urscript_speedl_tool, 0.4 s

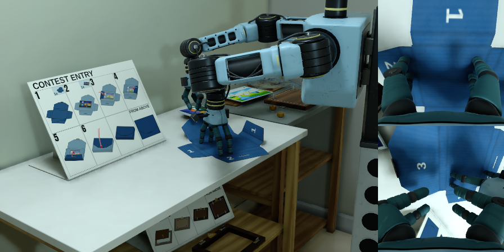R 28 510 1735, 11 97 -20, 45 -23 -86, 38, tips 19 -26 111, 19 28 113, -19 28 113, -19 -29 113. L 83 601 1617, 0 100 0, -46 0 89, 112, tips 19 66 131, 19 -66 131, -19 -66 131, -19 66 131. Base. Camera 1394, 0 31 95, 100 1 0

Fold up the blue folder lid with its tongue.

speedl(in_tool([0.056, -0.144, 0.048, -0.12, 0.00, -0.01]), a=5) # right
rq_move(165) # right
set_thumb([0.000, -0.003, 0.002]) # right
set_index([0.000, 0.000, 0.000]) # right
set_middle([0.000, 0.000, 0.000]) # right
set_ring([0.000, 0.000, 0.000]) # right
speedl(in_tool([0.000, 0.000, 0.000, 0.00, 0.00, 0.00]), a=5) # left
rq_move(25) # left
set_thumb([0.000, 0.000, 0.000]) # left
set_index([0.000, 0.000, 0.000]) # left
set_middle([0.000, 0.000, 0.000]) # left
set_ring([0.000, 0.000, 0.000]) # left
set_base([0.000, 0.000, 0.000])
